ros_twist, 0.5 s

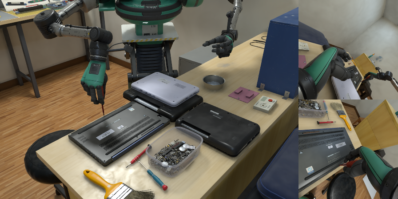R 530 -233 94, -16 -2 -99, 94 -31 -15, 9, tips 16 32 124, 25 58 125, 6 56 125, -10 43 56, -22 42 51. L 363 212 207, 37 -93 -2, -93 -36 -3, 42, tips 15 -18 124, 23 -75 126, 6 -75 125, -10 -40 66, -21 -39 60. Base. Camera 1373 -137 584, -85 8 -51, 11 99 -2

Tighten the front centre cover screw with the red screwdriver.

right_twist: {linear: {x: 0.001, y: 0.004, z: 0.000}, angular: {x: -0.01, y: 0.01, z: 2.07}}
right_gripper: {position: 0.001}
right_thumb: {thumb_x: 0.000, thumb_y: 0.000, thumb_z: 0.000}
right_index: {index_x: 0.000, index_y: 0.000, index_z: 0.000}
right_middle: {middle_x: 0.000, middle_y: 0.000, middle_z: 0.000}
right_ring: {ring_x: 0.000, ring_y: 0.000, ring_z: 0.000}
right_little: {little_x: 0.000, little_y: 0.000, little_z: 0.000}
left_twist: {linear: {x: 0.000, y: 0.000, z: 0.000}, angular: {x: 0.00, y: 0.00, z: 0.00}}
left_gripper: {position: 0.042}
left_thumb: {thumb_x: 0.000, thumb_y: 0.000, thumb_z: 0.000}
left_index: {index_x: 0.000, index_y: 0.000, index_z: 0.000}
left_middle: {middle_x: 0.000, middle_y: 0.000, middle_z: 0.000}
left_ring: {ring_x: 0.000, ring_y: 0.000, ring_z: 0.000}
left_little: {little_x: 0.000, little_y: 0.000, little_z: 0.000}
cmd_vel: {linear: {x: 0.000, y: 0.000}, angular: {z: 0.000}}
